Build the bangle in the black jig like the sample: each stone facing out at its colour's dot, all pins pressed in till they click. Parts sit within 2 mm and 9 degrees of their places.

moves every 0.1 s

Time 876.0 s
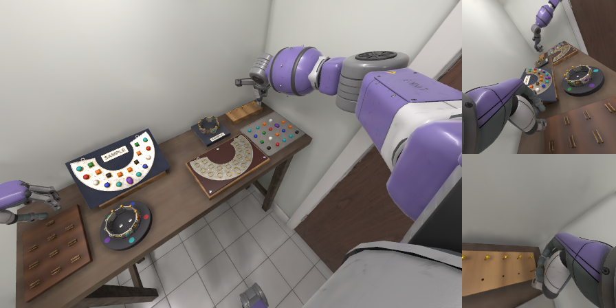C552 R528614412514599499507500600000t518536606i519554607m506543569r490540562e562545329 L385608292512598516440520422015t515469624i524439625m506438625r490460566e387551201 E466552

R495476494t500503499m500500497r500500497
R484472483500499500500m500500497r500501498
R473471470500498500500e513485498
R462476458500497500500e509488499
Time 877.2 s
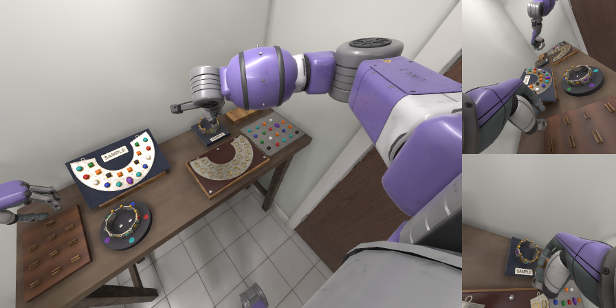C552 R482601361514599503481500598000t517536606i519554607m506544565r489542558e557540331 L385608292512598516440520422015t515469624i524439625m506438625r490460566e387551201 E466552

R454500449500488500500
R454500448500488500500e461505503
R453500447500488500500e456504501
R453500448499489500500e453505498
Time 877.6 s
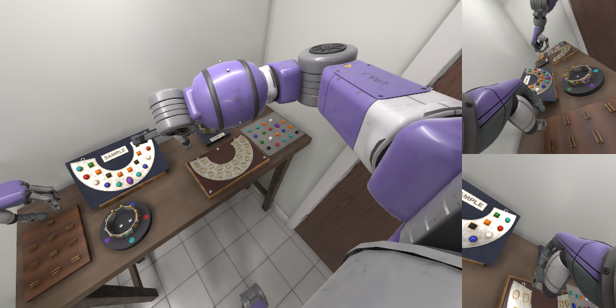C552 R464601339513599506465499594000t517536606i519554607m506544565r489542558e542543332 L385608292512598516440520422015t515469624i524439625m506438625r490460566e387551201 E466552

R454500448499489500500e451507495
R454500448499490500500e449507491
R454500449500491500500e447507487
R453500448500491500500e445507481
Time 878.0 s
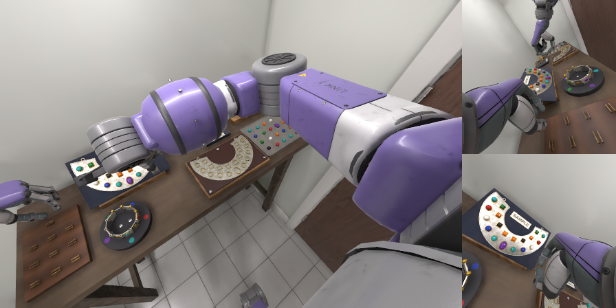C552 R445601318512599507452500588000t517536606i519554607m506544565r489542558e521545328 L385608292512598516440520422015t515469624i524439625m506438625r490460566e387551201 E466552

R452502447500492500500e444506476
R452503447500494501500e445506471
R455508449500495501500e449508467
R461516456e458513466
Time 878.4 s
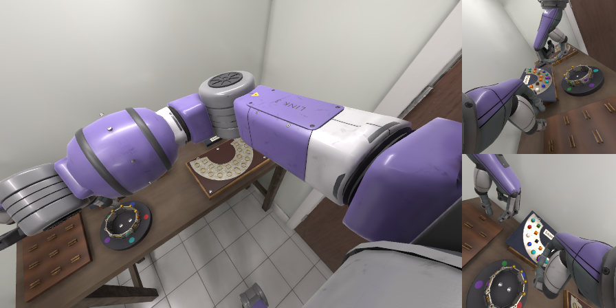C552 R426603297512599508445500584000t517536606i519554607m506544565r489542558e499548317 L385608292512598516440520422015t515469624i524439625m506438625r490460566e387552201 E466552

R469521466500498500500e471522468
R483521481e486523478
R493517491
R498508499
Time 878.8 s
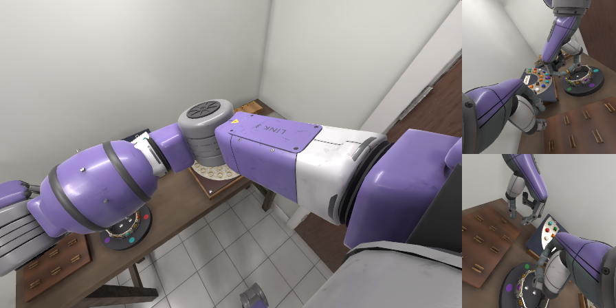C552 R419610290512599508444500583000t517536606i519554607m506544565r489542558e490556307 L385608292512598516440520422015t515469624i524439625m506438625r490460566e387551201 E466552

hold
hold
hold
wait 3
R500501500502500500500
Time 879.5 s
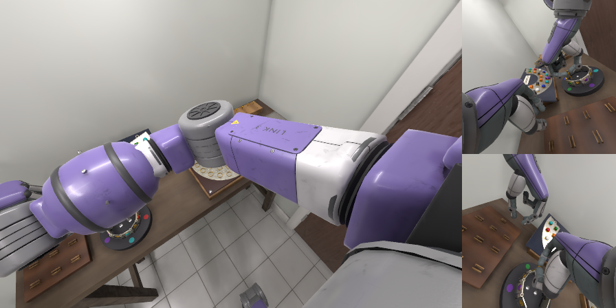C552 R419611290512599508444500583000t517536606i519554607m506544565r489542558e491556307 L385608292512598516440520422015t515469624i524439625m506438625r490460566e387551201 E466552

R500501500506500498500
R500502500507500498500e495505492
R500504500
R501507500
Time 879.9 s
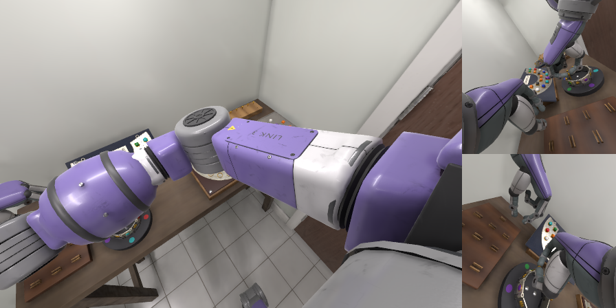C552 R419612290513598515444495583000t517536606i519554607m506544565r489542558e489558305 L385608292512598516440520422015t515469624i524439625m506438625r490460566e387551201 E466552

R500507500e501507497
R500506500e501507497
R500506500e501506497
R500506501e501506498
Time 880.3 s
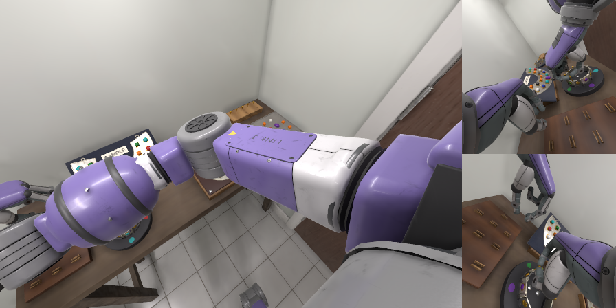C552 R419615290513598515444495583000t517536606i519554607m506544565r489542558e490560304 L385608292512598516440520422015t515469624i524439625m506438625r490460566e387551201 E466552

R500507500e501507497
R500506500e501506497
Re501503498
hold
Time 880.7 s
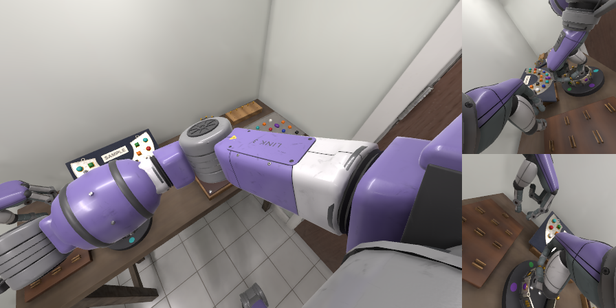C552 R419616290513598515444495583000t517536605i519554607m506544565r489542558e490562303 L385608292512598516440520422015t515469624i524439625m506438625r490460566e387551201 E466552

hold
hold
Rt501502500i500499500
Rt500501500i500499500
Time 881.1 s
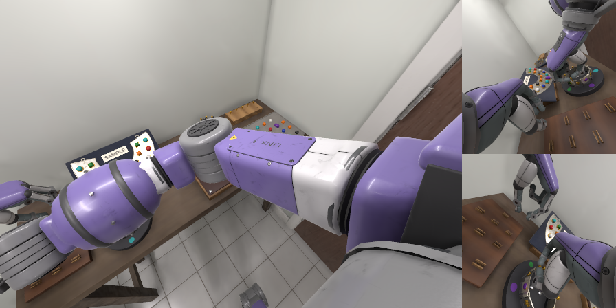C552 R419616290513598515444495583000t518536606i519554607m506544565r489542558e490562303 L385608292512598516440520422015t515469624i524439625m506438625r490460566e387552201 E466552

Rt500499500i500501500
Rt500498500i500502500
Rt500497500
Rt500498500
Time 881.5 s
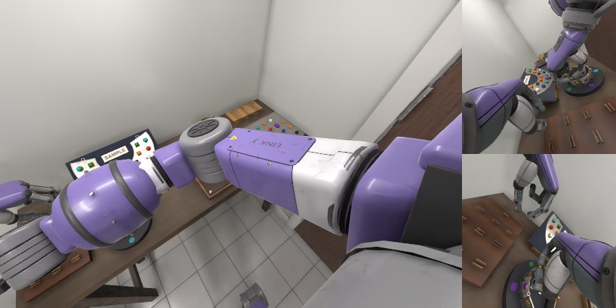C552 R419616290513598515444495583001t517534606i519556607m506544565r489542558e490562303 L385608292512598516440520422015t515469624i524439625m506438625r490460566e387551201 E466552

R500499500498500501500i500502500m500500501r500500501
R500497500492500503500t500501500i499503500m500499505r500499504
R500495501487500505500m500500506r500499505
R500493501486501507500t500501501m500500506r501499505
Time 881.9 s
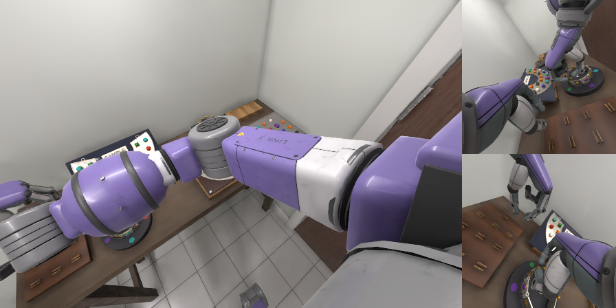C552 R419615290509600503444503583002t517534606i518559607m506544570r489541562e493563306 L385608292512598516440520422015t515469624i524439625m506438625r490460566e387551201 E466552

R500494500489501506500i500501500m500500502r501499504
R500497500494500503500m500500502
Rm500500502
R500500500499500500500
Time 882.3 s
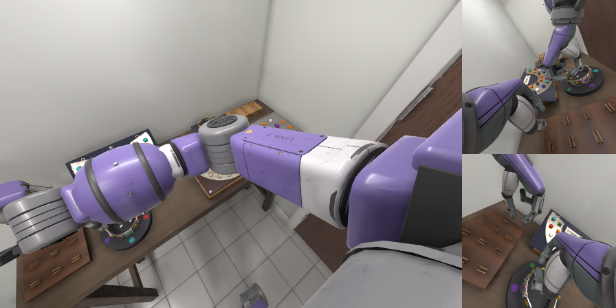C552 R419614290505600495445507583002t517534607i518560607m506543573r490540566e497564308 L385608292512598516440520422015t515469624i524439625m506438625r490460566e387552201 E466552

hold
R500500500m500500501
Rt500505500i500496501
hold
Ri500495500
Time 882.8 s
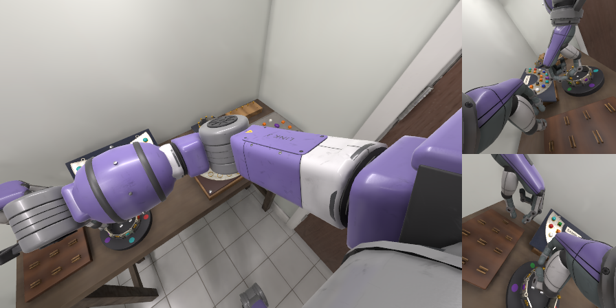C552 R419614290505600494445507583000t517537607i518557608m506543574r490540566e497564308 L385608292512598516440520422015t515469624i524439625m506438625r490460566e387551201 E466552

Ri501494500
Ri501495499
Rt500503500
Rt500504499
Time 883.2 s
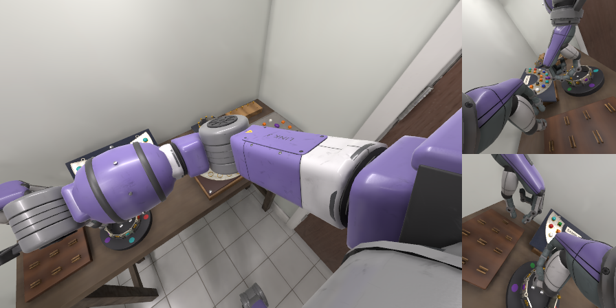C552 R419614290505600494445507583000t517539607i519552608m506543574r490540566e497564308 L385608292512598516440520422015t515469624i524439625m506438625r490460566e387551201 E466552

R499502499500500501500t500502498i500497498
R499505499i500496498m500500497r500501498
R500507499r500500497
R501508500t502509495i502490494m500500497
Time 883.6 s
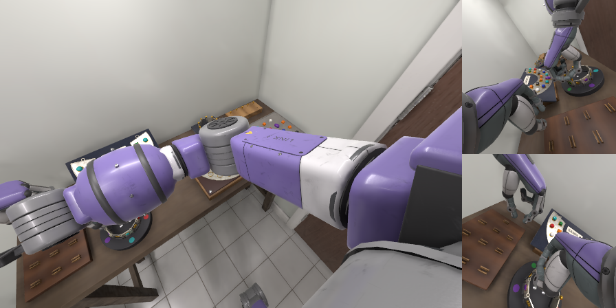C552 R418615289503600494445507583000t517539605i519551607m507543572r490541564e497565308 L385608292512598516440520422015t515469624i524439625m506438625r490460566e387552201 E466552

R502510500t503518489i504483488m500500497r500500497
R502510500t504524484i505480483m500500497r500500497
Rt504523484i505480484m500500497
Rm500500497r500500497
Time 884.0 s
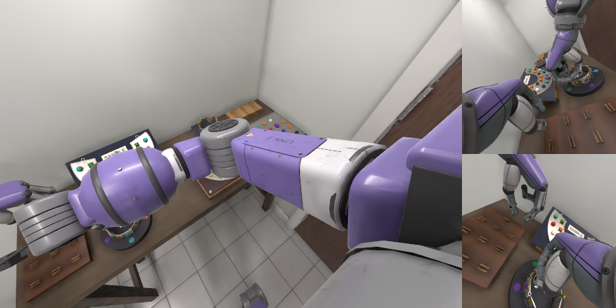C552 R419617289503600494445506583000t517541605i520550607m507544568r490540560e498566308 L385608292512598516440520422015t515469624i524439625m506438625r490460566e387552201 E466552

Rm500500497
Rm500500497r500501497
Rt504521485i504481485r500500499
R500501500500500500500t502511493i502491493m500500502r500500503
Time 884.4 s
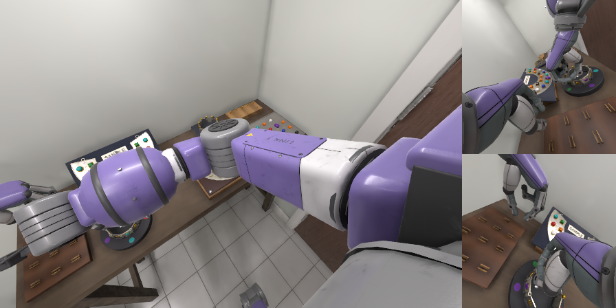C552 R419617289503600494445506583000t517541605i520550607m507544565r490541557e498566308 L385608292512598516440520422015t515469624i524439625m506438625r490460566e387552201 E466552

R500500500t501498499i500504499m500500507r500499506
Rt500492501i498511501r500499506
R500496500r500500505
R501486502m499500502
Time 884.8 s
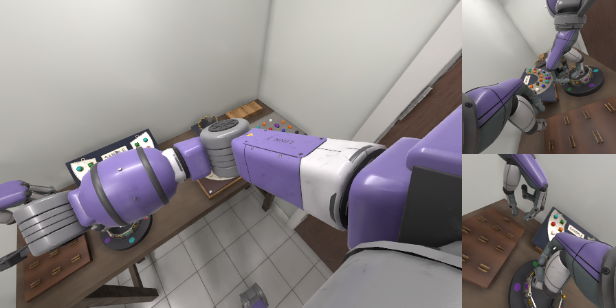C552 R419616289503600494445507583001t517535606i518559607m507544572r490540564e498566308 L385608292512598516440520422015t515469624i524439625m506438625r490460566e387551201 E466552

R507475509m499500502e504487513
R518466521500501500500e515483522
R529467535501503500500m500500502e527483528
R537476546501505499500e539487529
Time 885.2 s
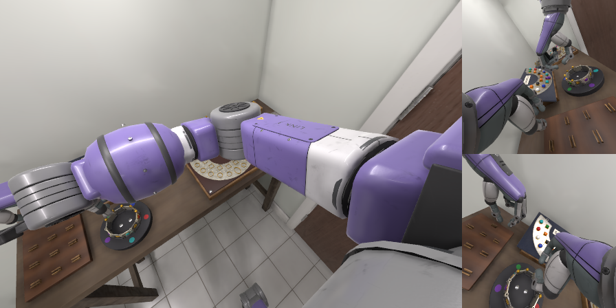C552 R425604297503600495446506584004t517533606i518561608m506543574r490540566e504560316 L385608293512598516440520422015t515469624i524439625m506438625r490460566e387551201 E466552

R542488552501507498500e545491527
R544495554501508499500e548493523
R544499554501509499500e549494519
R545500555501511498500e547494515
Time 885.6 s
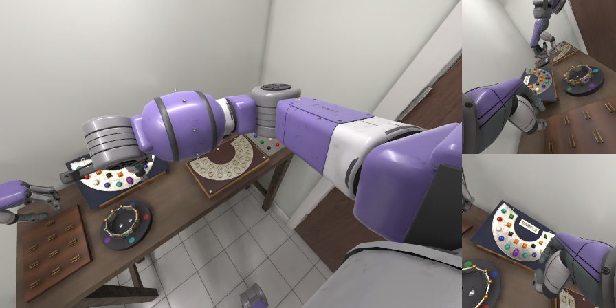C552 R443601319503600496456505590004t517533606i518561608m506543574r490540566e523557326 L385608292512598516440520422015t515469624i524439625m506438625r490460566e387551201 E466552

R543500553502512498500e542493511
R544500554502513498500e541492508
R542500552502513498500e537492505
R543500552502513497500e534492503
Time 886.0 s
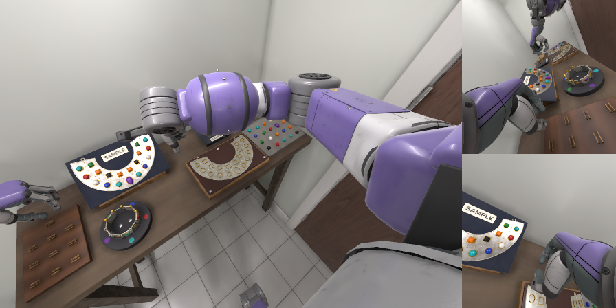C552 R461601341505600497472504596004t517533606i518561608m506543574r490540566e540554329 L385608292512598516440520422015t515469624i524439625m506438625r490460566e387551201 E466552

R543501553502513497500e532492502
R544500554502513498500e529491501
R543500554502514498500e525491500
R543500553501513498500
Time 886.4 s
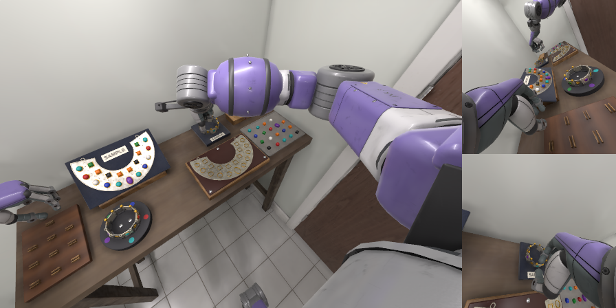C552 R478601363508600498491502600004t517533606i518561608m506543574r490540566e552550330 L385608292512598516440520422015t515469624i524439625m506438625r490460566e387551200 E466552

R543500554501513497500
R544500554501512497500
R543500553502511498500
R544501554502509498500e507493500
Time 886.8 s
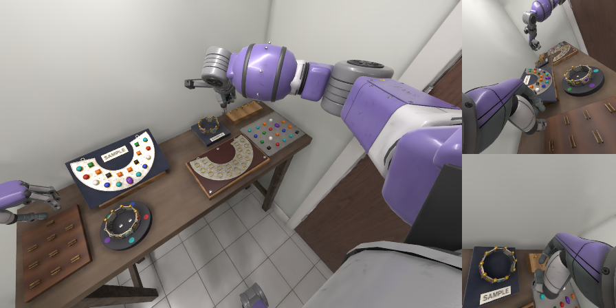C552 R496601385511599497508502600004t517533606i518561608m506543574r490540566e558548329 L385608292512598516440520422015t515469624i524439625m506438625r490460566e387551200 E466552

R544504555501508498500e501493501
R544509555501507499500e495497502
R538519547501505499500e489504501
R530529538e485509501
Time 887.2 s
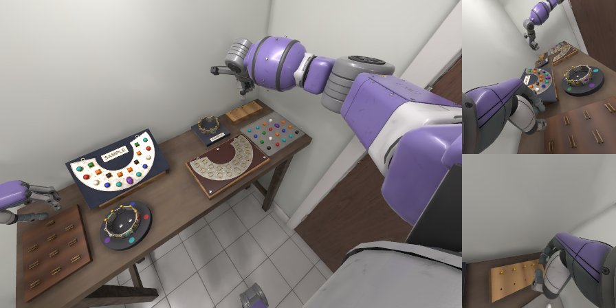C552 R514605406513599497518501598004t517533606i518562608m506543574r490540566e556547330 L385608292512598516440520422015t515469624i524439625m506438625r490460566e387551201 E466552

R519532524501501499500
R508526511
R501516503501500500500
hold
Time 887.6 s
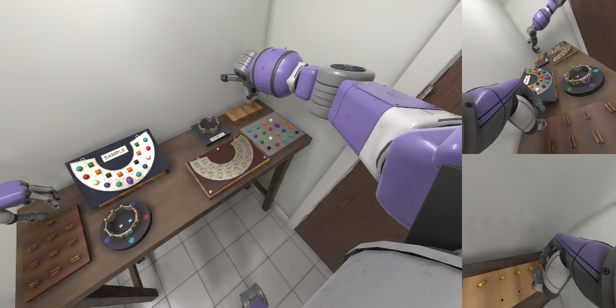C552 R519615413514599497519501598004t517533606i518562608m506543574r490540566e551551330 L385608292512598516440520422015t515469624i524439625m506438625r490460566e387551200 E466552

R500502500
hold
hold
hold
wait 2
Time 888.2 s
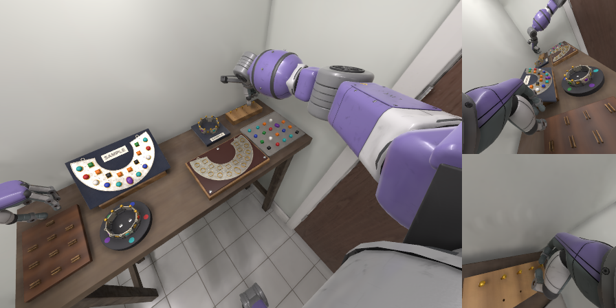C552 R519615413513599497519500598004t517533606i518562608m506543574r490540566e551551329 L385608292512598516440520422015t515469624i524439625m506438625r490460566e387551201 E466552

R498505501
R496510502
R495513502
R497512501
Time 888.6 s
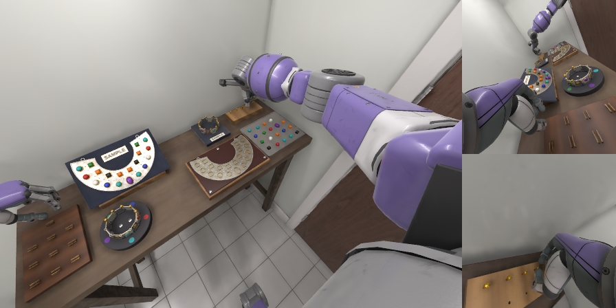C552 R518619413514599497519500598004t517533606i518562608m506543574r490540566e548552329 L385608292512598516440520422015t515469624i524439625m506438625r490460566e387551201 E466552

R500508500
hold
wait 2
Rt500503500i500497500
Rt501505500i501495500
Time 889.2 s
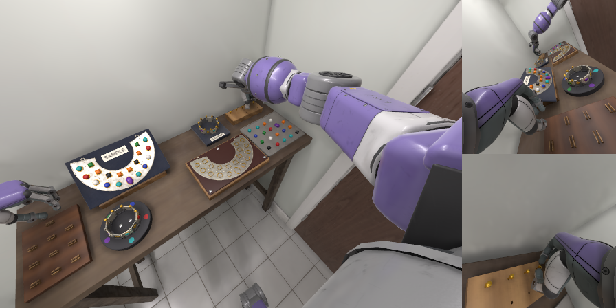C552 R518620413514599497519500598003t517534606i518560608m506543574r490540566e547553329 L385608292512598516440520422015t515469624i524439625m506438625r490460566e387551201 E466552

hold
Ri500495500
Rt500496500i500495500
Rt500496500i500499500
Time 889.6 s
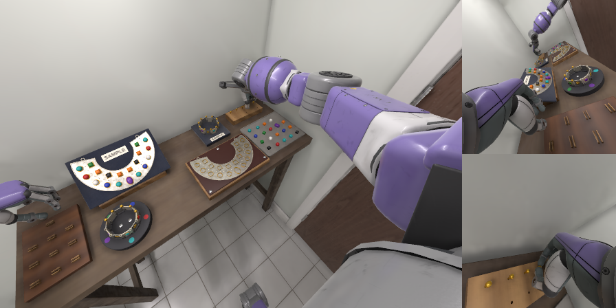C552 R518620413514599497519500598000t518535607i519555608m506543574r490540566e547553329 L385608292512598516440520422015t515469624i524439625m506438625r490460566e387551201 E466552

Rt500500498i500499498m500500499
Rt500504498i501497498m500500497r500500497
R500499500
R500495500m500500497
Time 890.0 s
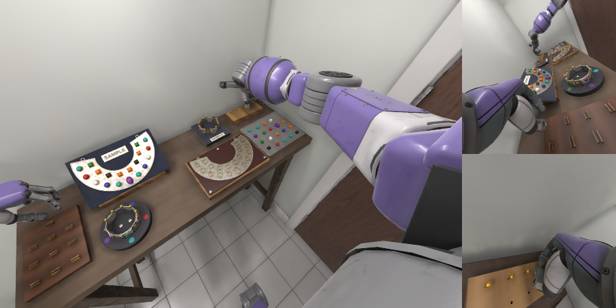C552 R518620413514599497519500598000t518536605i519554607m506543572r490540563e547553329 L385608292512598516440520422015t515469624i524439625m506438625r490460566e387551201 E466552

R500491500t500503499m500500497r500500497
R500486500m500500497
R499483500i500497499m500500497r500500497
R499479498m500500497r500501498
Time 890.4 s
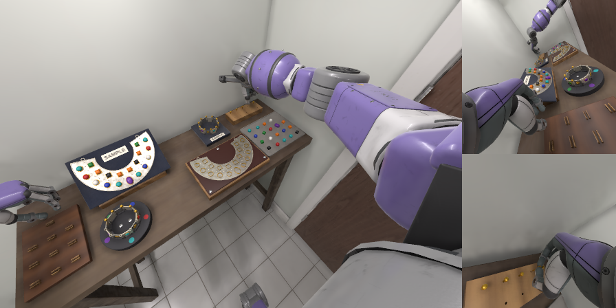C552 R518614413513599497519500598000t517536606i519554608m506543568r490540560e549551330 L385608292512598516440520422015t515469624i524439625m506438625r490460566e387551201 E466552

R495476493
R486471479500498500500
R476470463500496500500t501504499m500501498r499501499e523488499
R468477450500492500500e522491498
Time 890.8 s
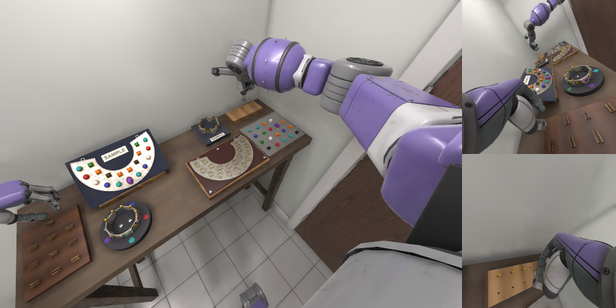C552 R511603403514599499515499599000t518536606i519554608m506544566r490542559e556548330 L385608292512598516440520422015t515469624i524439625m506438625r490460566e387552201 E466552

R463487443499489500500e516496497
R461497440499486500500e510502497
R461500440499484500500e505503498
R463502442499482500500e501504499
